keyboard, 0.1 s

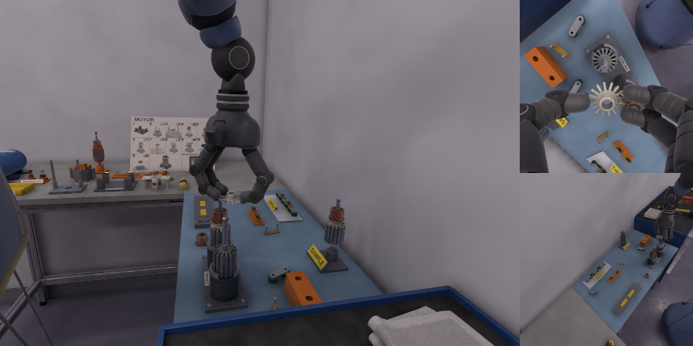R -48 211 533, 0 100 2, -92 -1 40, 37, tips 0 -31 159, 15 28 160, -15 29 160. Base. Camera 417, 1 28 96, 100 -4 0

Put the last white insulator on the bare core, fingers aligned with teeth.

> d1 f1 s1 x15
